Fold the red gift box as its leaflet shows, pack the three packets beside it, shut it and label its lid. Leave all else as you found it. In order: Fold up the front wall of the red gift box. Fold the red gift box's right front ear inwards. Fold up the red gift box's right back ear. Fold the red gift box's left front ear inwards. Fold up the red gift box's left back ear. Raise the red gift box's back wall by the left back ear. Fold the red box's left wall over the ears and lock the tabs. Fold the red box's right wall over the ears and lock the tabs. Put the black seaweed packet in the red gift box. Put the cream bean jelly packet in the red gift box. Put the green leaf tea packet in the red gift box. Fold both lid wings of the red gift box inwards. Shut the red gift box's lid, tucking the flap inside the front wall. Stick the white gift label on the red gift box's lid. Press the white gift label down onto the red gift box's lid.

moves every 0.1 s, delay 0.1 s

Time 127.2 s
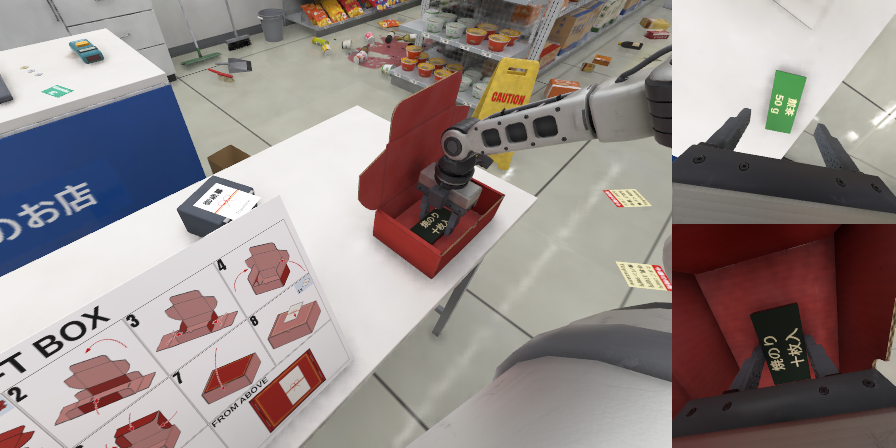C548 R552634371500600500569500427069e584536323 L368616283500600500451500413088e373539214 E470548

hold
hold
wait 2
R500476500
R500452500
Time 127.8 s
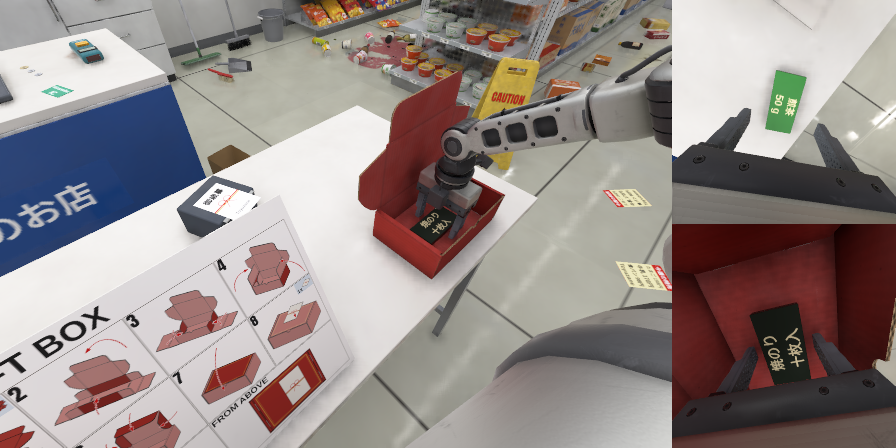C548 R552631371500600500569500427077e586534322 L368616283500600500451500413088e373539214 E470548

R499440499
R497441497
R492445491
R485448483499499500500
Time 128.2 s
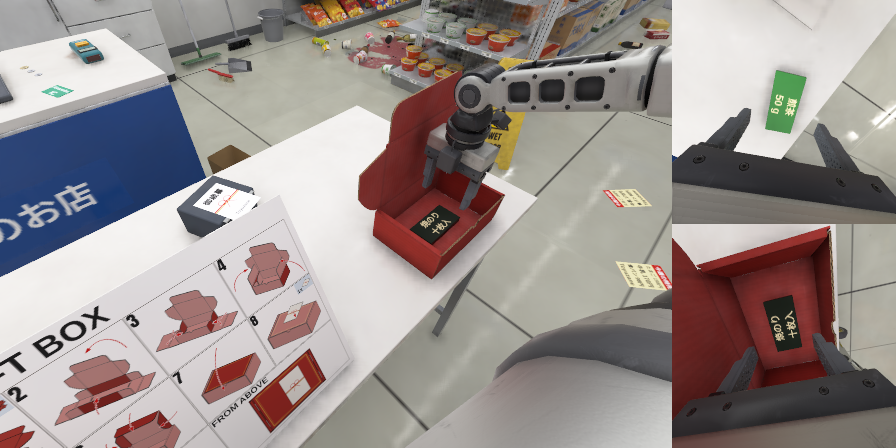C548 R551609370500600501569501427077e592529317 L368616283500600500451500413088e373539214 E470548

R477452475e508489491
R471456469
R468458465
R467459464499499500500
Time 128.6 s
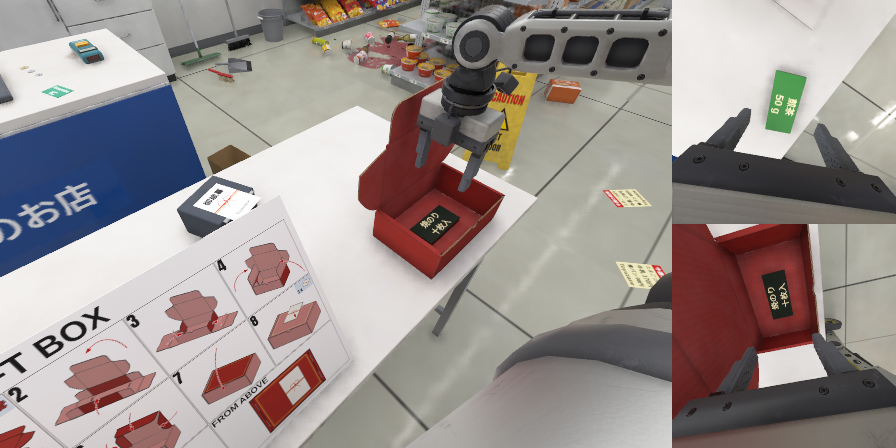C548 R539587357500600500569500428077e596525313 L368616283500600500451500413088e373539214 E470548

R465461466
R463465470500498500500
R459471478500497500500e476480517
R455478487499496500497
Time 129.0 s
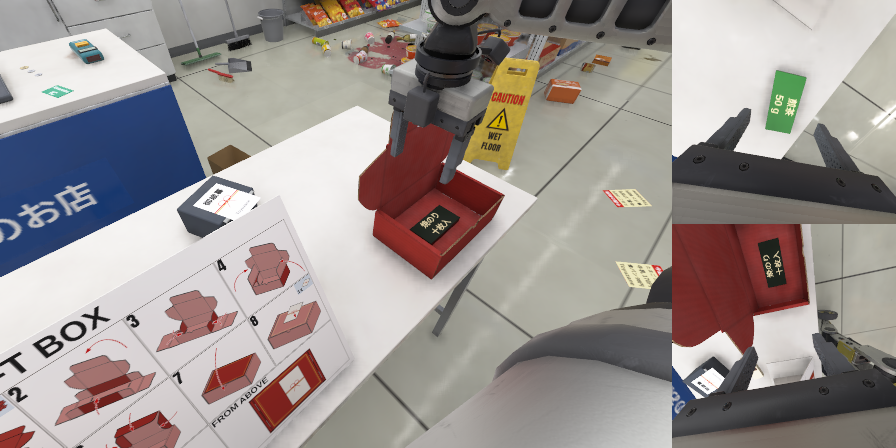C548 R526573346500600501571501429077e593521316 L368616283500600500451500413088e373539214 E470548

R450486498499495500500
R446493507499495500500
R442499514500494501500
R441504516500493501500
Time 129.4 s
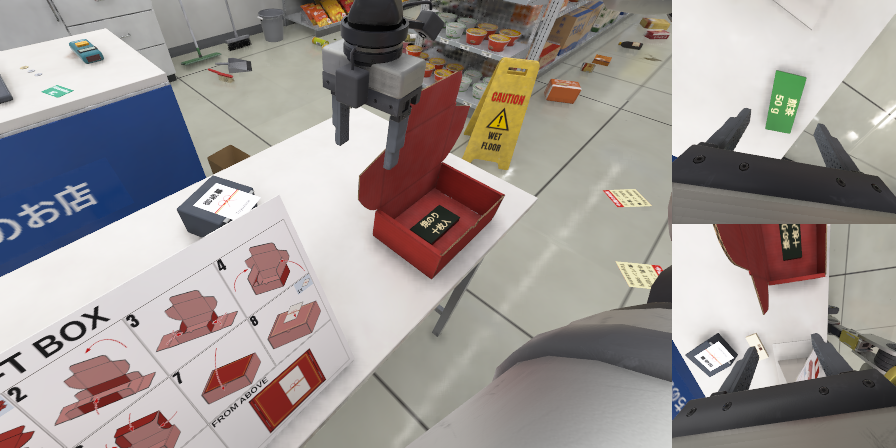C548 R501568347500600500576499435074e570512328 L368616283500600500451500413088e373539214 E470548

R444512514499493501500e446498515
R449521510498493502500e451504511
R455531503496493504500e460513508
R460539497494494505503
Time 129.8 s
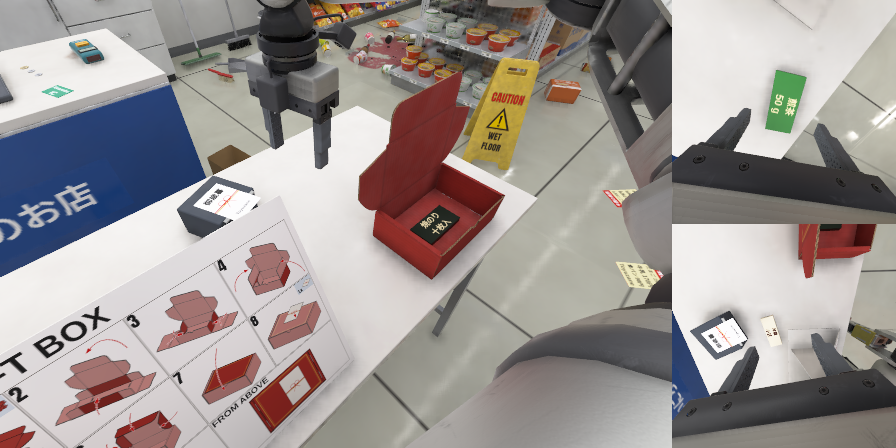C548 R481574351499600497582499443074e553512333 L368616283500600500451500413088e374539214 E470548

R465547491493494505500
R469552488493494505500
R476554488494495505500
R482553490495496504500e483529499
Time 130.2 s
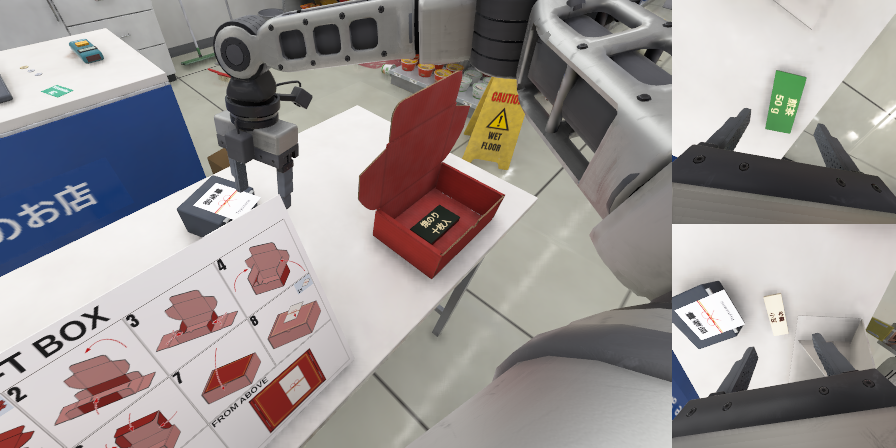C548 R466594347493599486587499450077e539523335 L368615283500600500451500413088e373539214 E470548

R490553494497498503500e486526498
R495548498499499502503
R499530500
R500510500500500500500
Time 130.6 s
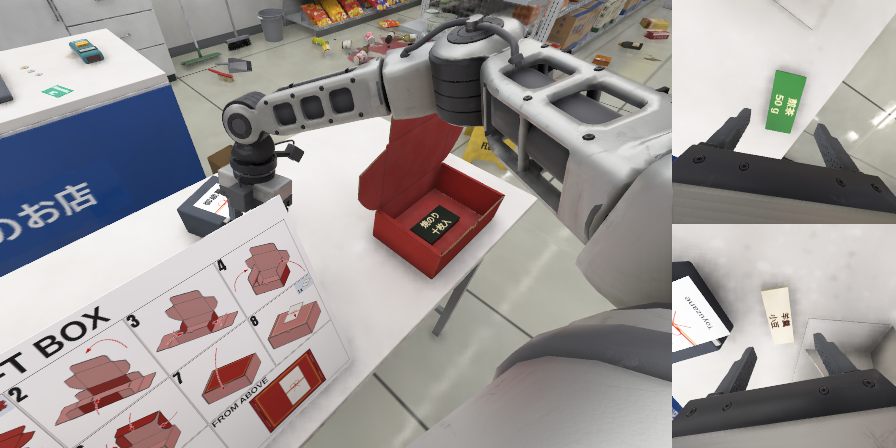C548 R462616344490598481588500453080e532537334 L368616283500600500451500413088e373539214 E470548

L500500500
hold
hold
hold
R499516500500503500500 L499516500
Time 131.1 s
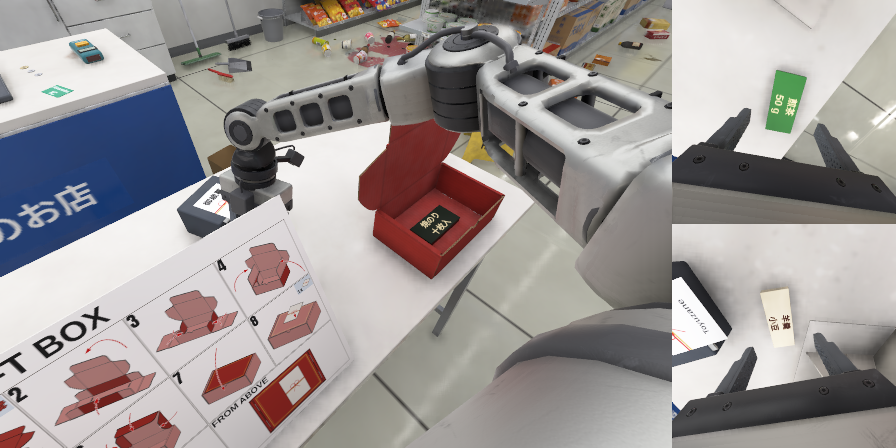C548 R462616344490598482588500453080e532537334 L368616283500600500451500413088e373540214 E470548

R497531499500506500497 L498532501501500500497
R497537498500506500500 L498539501
R497533499501505500497 L499534502500499501497
R499527499 L499527501
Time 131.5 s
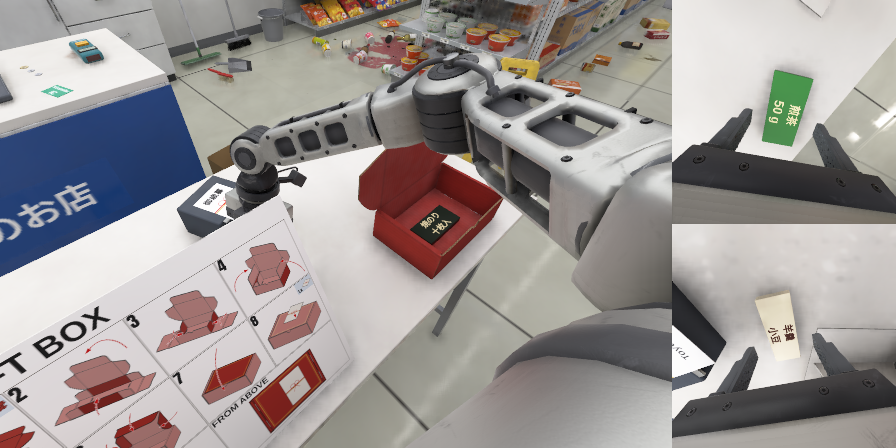C548 R461628344489598482585500447074e530543333 L368628283500600500451500413082e375544217 E470548

R499520500500501500497 L500520501500500500497
R500510501 L500511500
R500503500500501500497 L500504500501500500497
hold
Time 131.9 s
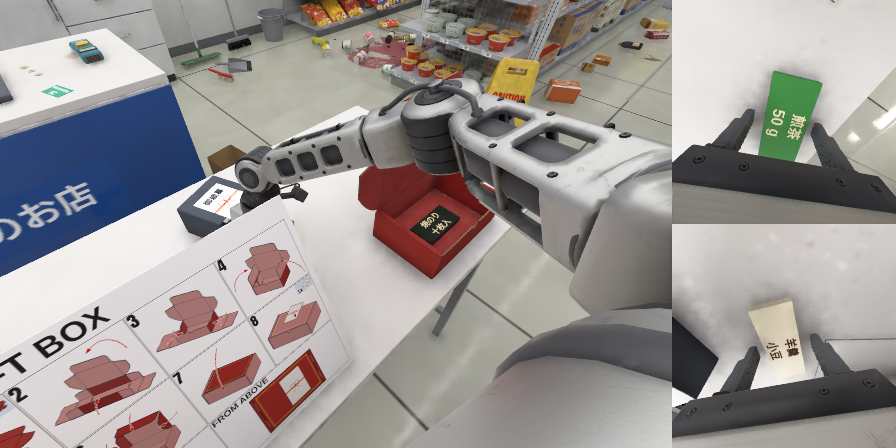C548 R461635344489598483583500445068e528549331 L368636284500600500451500413076e376548219 E470548

R500500499500500500497 L500500499500500500497
hold
R500500500500500500497 L500499500500500500497
hold
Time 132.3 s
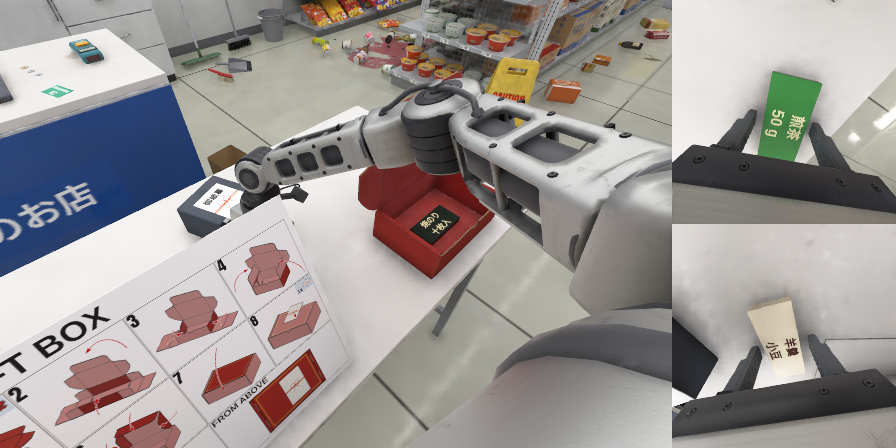C548 R461635344489598483583500445062e528549331 L368636283500600500451500413070e376549219 E470548

R500499500500500500497 L499500500500500500497
hold
R500500501500500500497 L500500500500500500497
Re499497500
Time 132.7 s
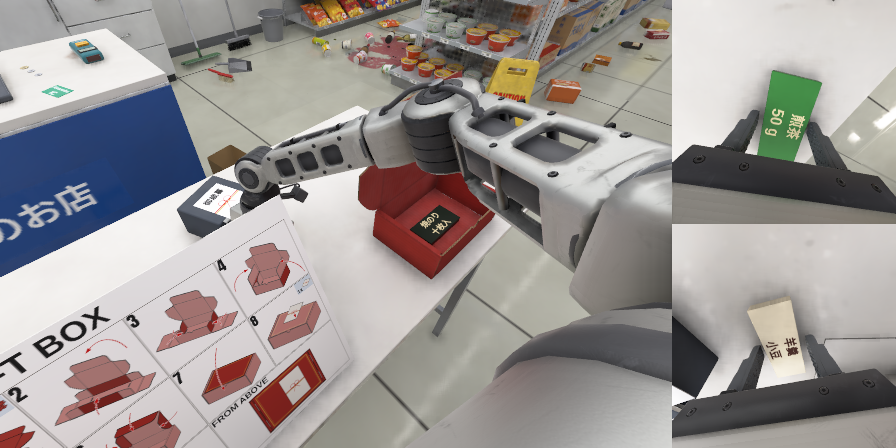C548 R461635344489598483583500445056e528549331 L367636283500600500451500413064e376549219 E470548

R500500500500500500497 L500500500500500500497
hold
R500500499500500500497 L500500500500500500497
hold
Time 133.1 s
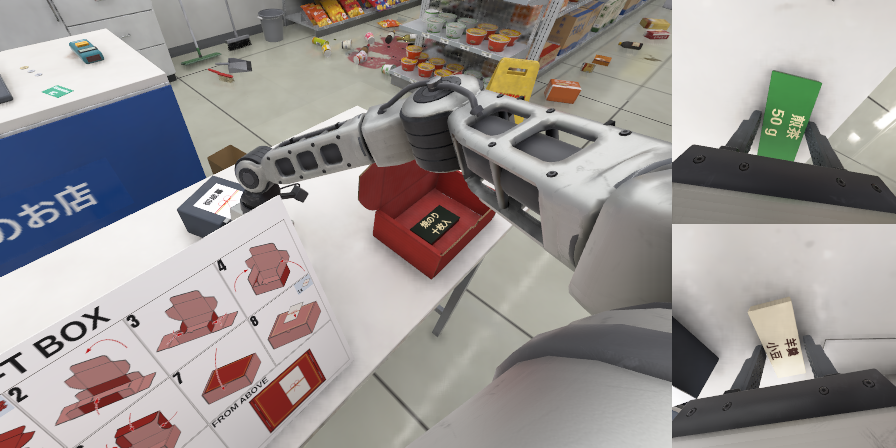C548 R461635344489598483583500445050e527548331 L367636283500600500451500413058e376549219 E470548

R500500500500500500497 L500500500500500500497
hold
R500500500500500500497 L500500500500500500497
hold
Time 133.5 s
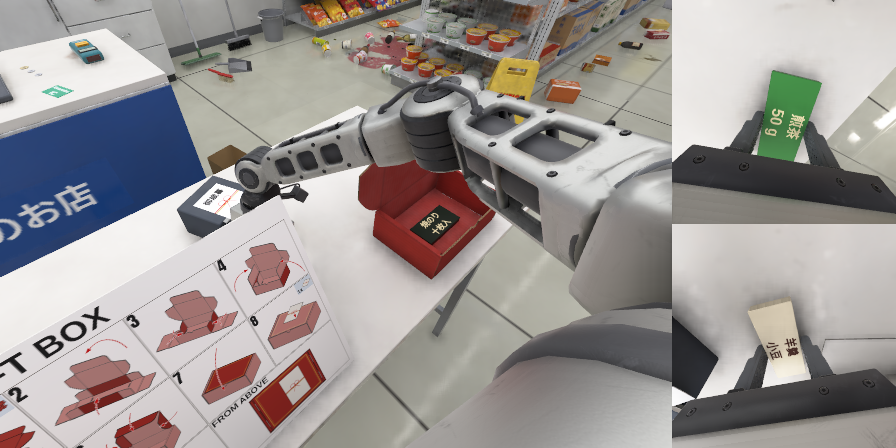C548 R461635344489598483583500445045e527548331 L367636283500600500451500413054e376549219 E470548

R500500500500500500497
L500500500500500500497
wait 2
R500480500 L500481500
R501459501 L501463500
R503446504e514468509 L502453502500503500500e494477492
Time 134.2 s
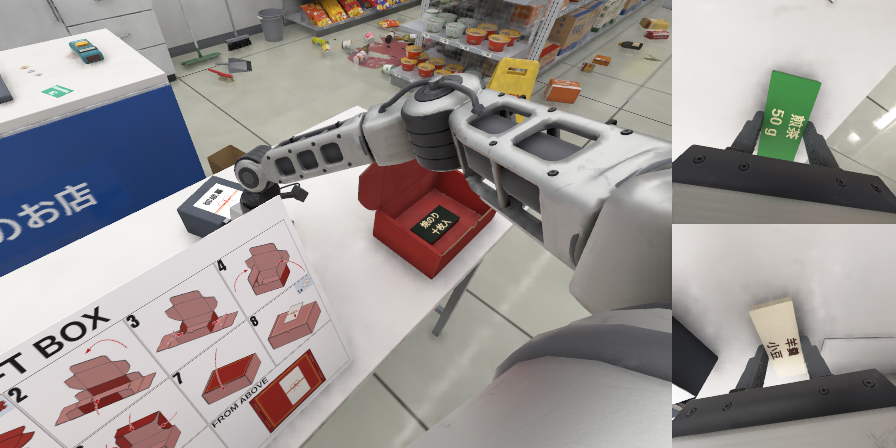C548 R461630344489598483583500445044e530544333 L368630283500600500451500413054e375545217 E470548

R507446505e516468507 L505454502500507500500
R511444508500501500500e518469506 L508454504500513500500
R514442511500502500500e522470504 L511454505500517500500
R516441513499502500500e521471501 L513453507500520500500
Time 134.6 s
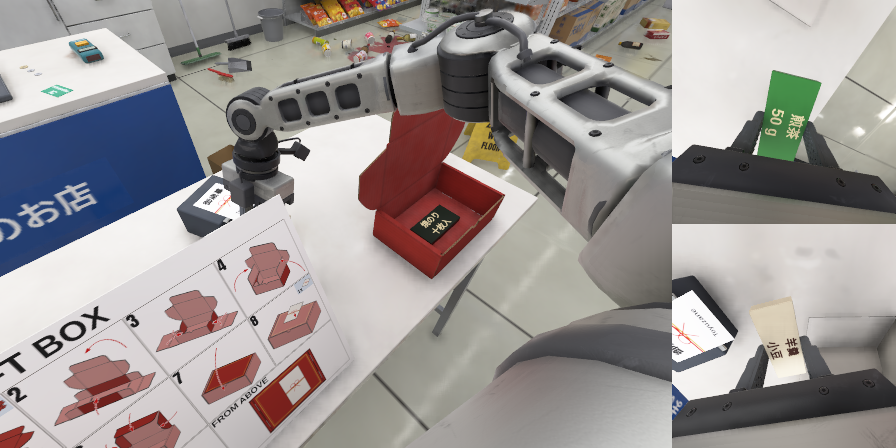C548 R464609346488598483583500444044e536533335 L370613284500600501442500418054e373538215 E470548

R517442513499502500500e518472500 L514453508500522500500
R517442513e518474498 L515455508499523500500
R517441513500502500500e516475497 L515454509500523500500
R521447510e518478496 L517456509500523500500
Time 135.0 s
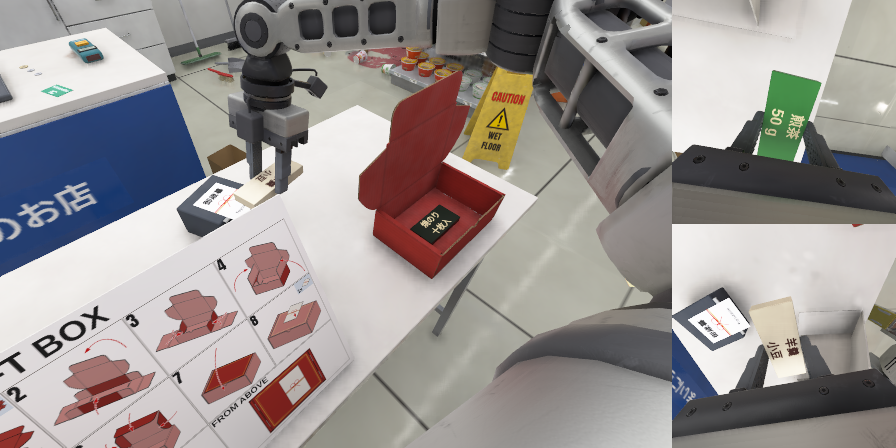C548 R472581352488598483581500442044e546519335 L376591288500600501417500444054e373530216 E470548

R524453506500502500500e521481495 L518458510500523500500
R530462500500503500500 L522463512499524500500
R537471494500504500500 L525468514499525500500
R544482487500504499500 L529473517500525500500
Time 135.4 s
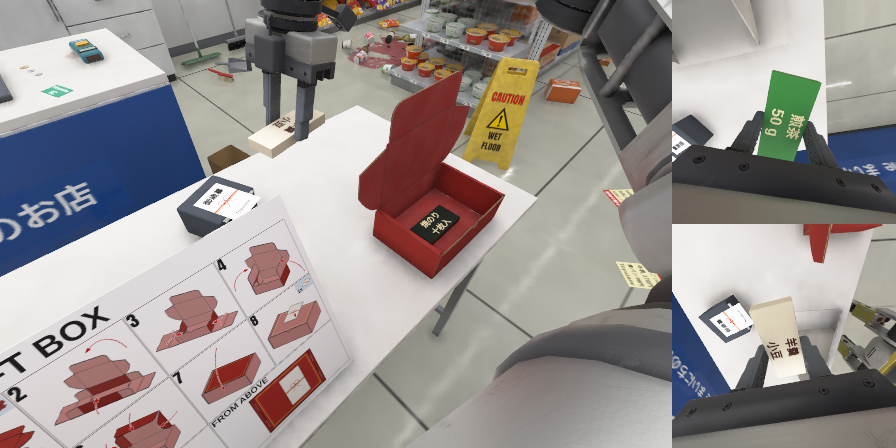C548 R483562354487598484579501438044e558512332 L385573293500600500403500476054e374524222 E470548

R549490481499504499500 L533477519500526500500
R552497477499505500500e555505480 L537482521500526500500
R554503477500505500500 L540486522500527500500
R552509483500504500500 L541489523500527500500
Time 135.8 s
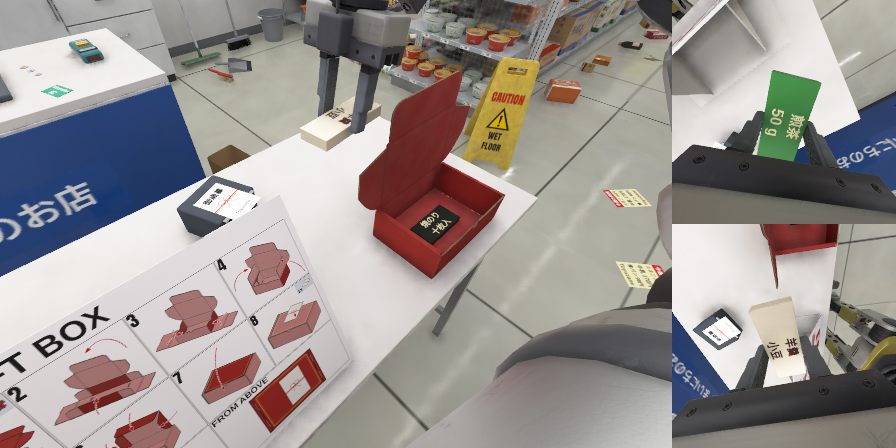C548 R501558347486598485575500434044e575513327 L397565300500600500401500510054e377521231 E470548

R549515491499504500500 L541489524500527500500
R544522502499503499500 L541489524500527499500
R540528511500502499500 L542489524500527500500e522490531
R536534521 L542489524500527500500
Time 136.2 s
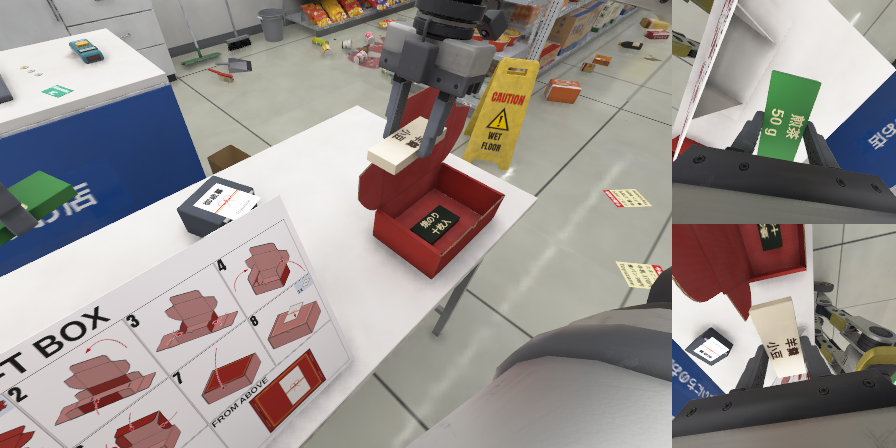C548 R522564343485598485571500429044e593521316 L415560310500600500413500549054e384519246 E470548

R533539529500501500500 L541489524500527500500
R531542533 L541489524500527500500
R529542534500501500500 L538489523501526500500
R529543534 L525493514501516500500
